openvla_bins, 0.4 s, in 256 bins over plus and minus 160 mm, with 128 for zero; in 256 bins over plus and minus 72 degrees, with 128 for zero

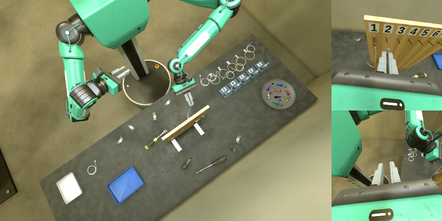R -180 -174 704, 57 -58 58, 80 57 -20, 16. L 131 -39 842, 41 85 33, -89 44 -4, 4. Base. Camera 1183, -8 -22 -97

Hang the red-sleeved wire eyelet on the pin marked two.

128 128 128 128 128 128 37 133 136 127 128 128 128 0 128 128 128
